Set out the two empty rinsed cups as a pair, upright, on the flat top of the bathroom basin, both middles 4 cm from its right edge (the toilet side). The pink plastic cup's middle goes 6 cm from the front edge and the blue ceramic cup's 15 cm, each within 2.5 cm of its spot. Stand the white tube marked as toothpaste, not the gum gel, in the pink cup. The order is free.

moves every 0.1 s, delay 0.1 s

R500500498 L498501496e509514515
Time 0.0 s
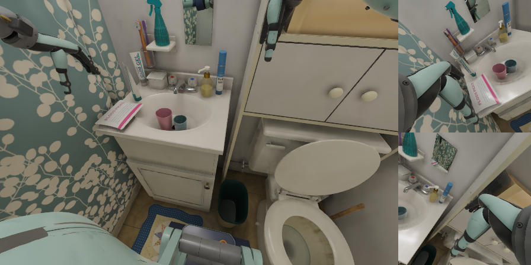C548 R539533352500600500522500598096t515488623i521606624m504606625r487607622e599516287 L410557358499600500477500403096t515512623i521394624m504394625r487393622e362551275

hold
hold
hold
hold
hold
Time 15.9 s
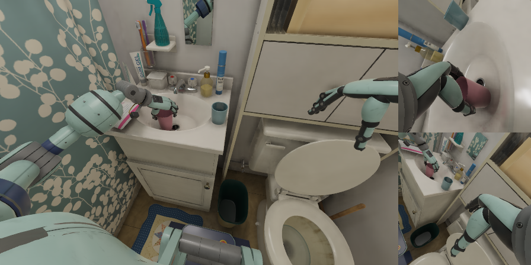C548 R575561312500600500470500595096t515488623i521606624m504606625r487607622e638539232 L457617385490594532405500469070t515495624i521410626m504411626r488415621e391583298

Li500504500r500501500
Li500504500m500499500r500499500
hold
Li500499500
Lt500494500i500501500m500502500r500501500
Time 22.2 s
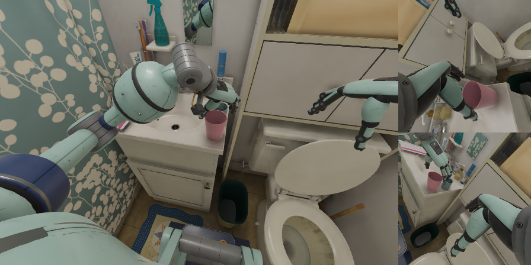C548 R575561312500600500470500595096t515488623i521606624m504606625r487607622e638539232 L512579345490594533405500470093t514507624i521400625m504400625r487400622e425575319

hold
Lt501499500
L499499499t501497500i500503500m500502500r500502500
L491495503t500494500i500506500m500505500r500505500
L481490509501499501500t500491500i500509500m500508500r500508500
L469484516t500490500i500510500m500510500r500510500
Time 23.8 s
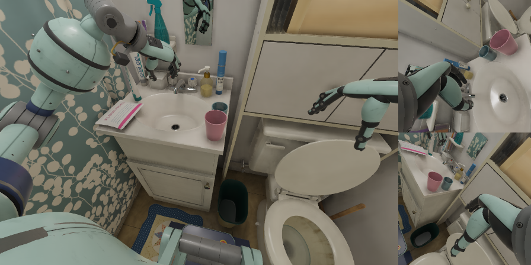C548 R575561312500600500470500595096t515488623i521606624m504606625r487607622e638539232 L465561372482590540409500459046t515483624i521422625m504422625r487422622e395563311

L453492525503496502500
L453494525503497502500
L453495525503497501500
L453497524
L456498523502498501500
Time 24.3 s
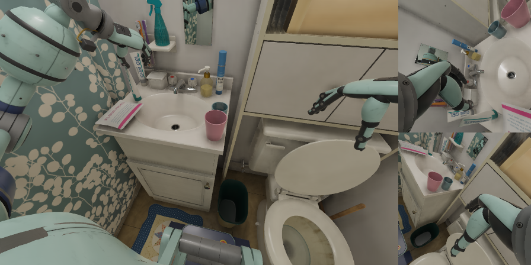C548 R575561312500600500470500595096t515488623i521606624m504606625r487607622e638539232 L440556387477587543412500453046t515484624i521423625m504423625r487422622e385559305

L466499518
L477499511
L488499504
L496499500
hold
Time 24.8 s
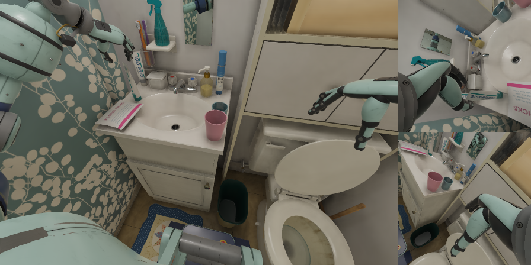C548 R575561312500600500470500595096t515488623i521606624m504606625r487607622e638539232 L424556396476586544412500452046t515484624i521423625m504423625r487422622e383557303

hold
hold
hold
hold
hold
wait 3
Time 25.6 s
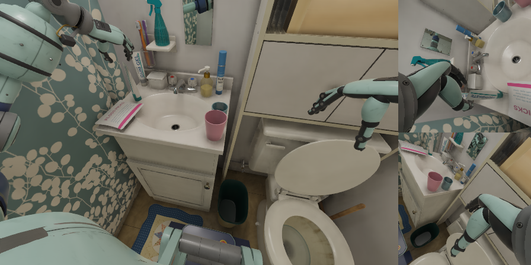C548 R575561312500600500470500595096t515488623i521606624m504606625r487607622e638539232 L424556396475586544412500452046t515484624i521423625m504423625r487422622e383557303

hold
hold
L500500498
hold
hold
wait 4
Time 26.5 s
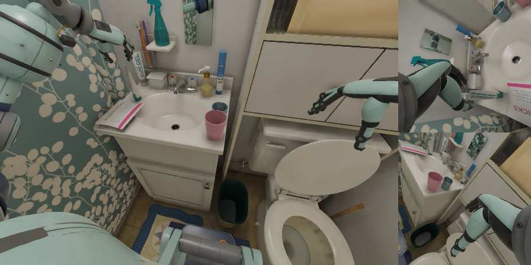C548 R575561312500600500470500595096t515488623i521606624m504606625r487607622e638539232 L424556396475586544412500452046t515484624i521423625m504423625r487422622e383557303

hold
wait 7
L505507504500497499500t500498500i500503500m500503500r500503500
L508516509500493499500t500495500i500505500m500505500r500505500
L503526513500493500500m500505500r500505500
L495530514500495500500t500496500i500505500m500505500r500505500
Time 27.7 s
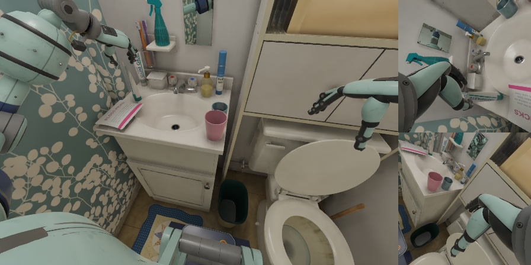C547 R575561312500600500470500595096t515488623i521606624m504606625r487607622e638539232 L426561399473587542416500446040t515481624i521426625m504426625r487425622e384558304

L492526511t500496500i500505500m500505500r500505500
L493520507t500496500i500505500m500505500r500505500
L496510503t500496500i500505500m500505500r500505500
Lt500496500i500505500m500505500r500505500
Lt500496500i500505500m500505500r500505500
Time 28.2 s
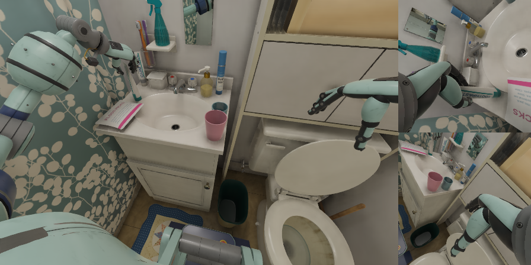C548 R575561312500600500470500595096t515488623i521606624m504606625r487607622e638539232 L423572404472587541417500444027t515475624i521434625m504434625r487433622e386563304

Lt500496500i500505500m500505500r500505500
Lt500495500i500505500m500505500r500505500
Lt500495500i500505500m500505500r500505500
Lt500495500i500505500m500505500r500505500
Lt500495500i500505500m500505500r500506500
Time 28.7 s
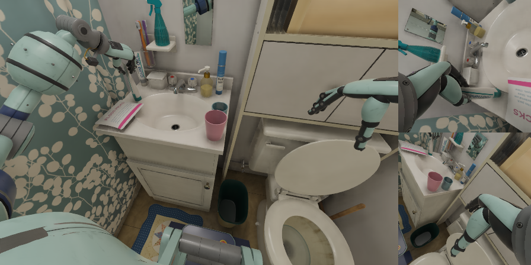C548 R575561312500600500470500595096t515488623i521606624m504606625r487607622e638539232 L423572404472587541417500444012t515469624i521441626m504442625r487440622e386563304

Lt499495500i500506500m500506500r500506500
Lt499500500i500501500m500506500r500506500
Lt500495498i499504498m500501499r500505500
Lt501488496i499506497m501501498
Lt502483494i499508497
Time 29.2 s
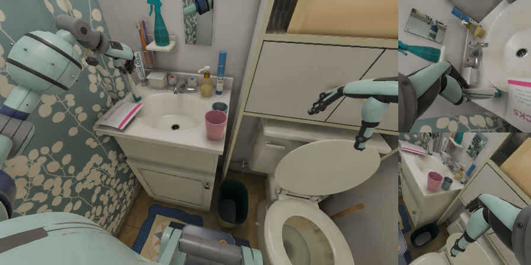C547 R575561312500600500470500595096t515488623i521606624m504606625r487607622e638539232 L423572404472587541417500444007t515467625i521444626m504447626r487449622e386563304

Lt502485495m500502498r501503499
L500498498i500509497m500504498
L501492497500499500500
L503483495m500503499
L507473491t500486496
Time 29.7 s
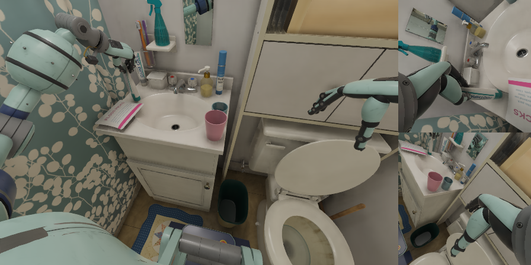C548 R575561312500600500470501595096t515488623i521606624m504606625r487607622e638539232 L424570403472587541418500443005t516465624i522444626m504446625r488450622e386562304

L512466487
L521463481
L529465476
L537473473
L542482472
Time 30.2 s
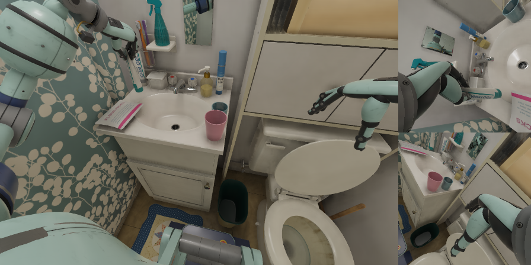C548 R575561312501600500470501595096t515488623i521606624m504606625r487607622e638539232 L434553395472587541418500443005t516465624i522444626m504446625r488450622e388557308

L544488472
L544490471
L545491471
L546491471500500500500
L545491471
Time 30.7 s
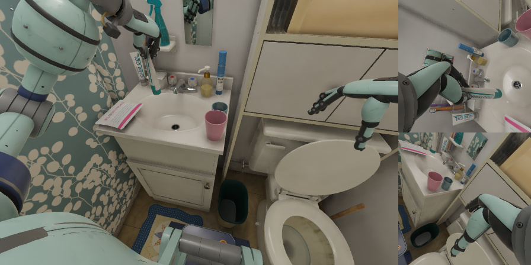C548 R575561312501600500470501595096t515488623i521606624m504606625r487607622e638539232 L459548380472587541418500443005t516465624i522444626m504446625r488450622e397556314

L545491471
L545491471
L546491471e532489515
L546492471e527477513
L545493470e521468510
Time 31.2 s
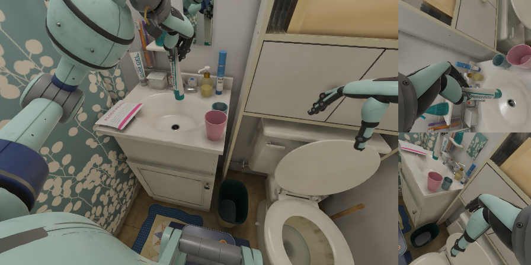C548 R575562312500600500470501595096t515488623i521606624m504606625r487607622e638539232 L483544365472587541418500443005t516465624i522444626m504446625r488450622e413552322

L545495469e524469509
L544494470501500499500e528470507
Re500502507 L541499472e528473505
L536498476e526480504
L527498481e521483502
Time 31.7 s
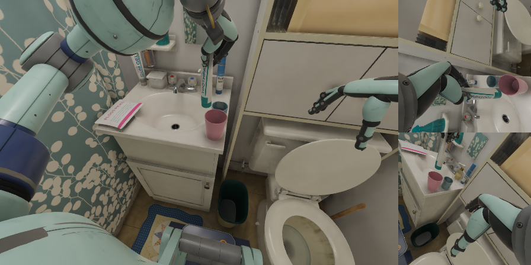C548 R575561312500600500470500595096t515488623i521606624m504606625r487607622e638539232 L506542351471586541418500443005t516465624i522444626m504446625r488450622e425534327

L518501486e512490501
L508499493e506495500
L503499497
hold
hold
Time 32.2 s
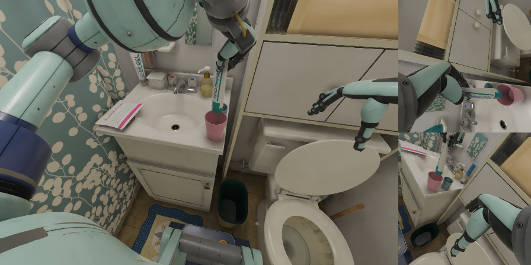C548 R575562312500600500470501595096t515488623i521606624m504606625r487607622e638538232 L513543346472587541418500443005t516465624i522444626m504446625r488450622e432527327

L498508496i498510496m501502499r500503498
L498518494
L498529494
L498536496500500501500
L499539497m500501500r500501500
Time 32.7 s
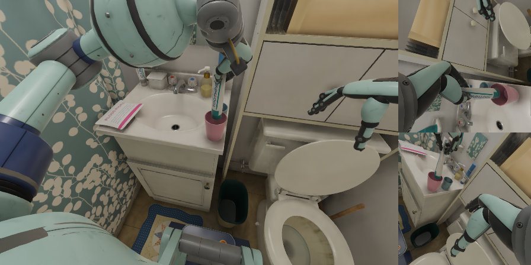C547 R575562312500600500470500595096t515488623i521606624m504606625r487607622e638538232 L512552345472587541418500443005t516465624i520444626m505446625r487451621e430532327

L500537498
L500530498500501500500
L500521498
L500514498
L500510499
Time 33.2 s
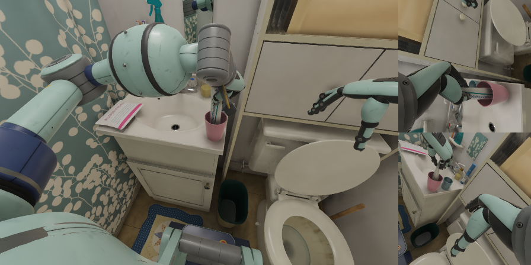C548 R575562312500600500470501595096t515488623i521606624m504606625r487607622e638538232 L512569345472587541417500444005t516465624i520444626m504446625r487450622e428543327

L500505499
hold
hold
L500500498
L500502498
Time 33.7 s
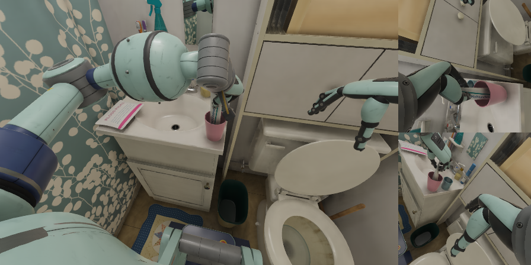C548 R575562312500600500470501595096t515488623i521606624m504606625r487607622e638538232 L512571345472587541417500444005t516465624i520444626m504446625r487450622e428544327

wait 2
Lt500490497i500508497
Lt500497499i500503499m500501500r500501500
L499499499t500501500i500499500m500499500r500499500
hold
Li500499500m500498500r500498500
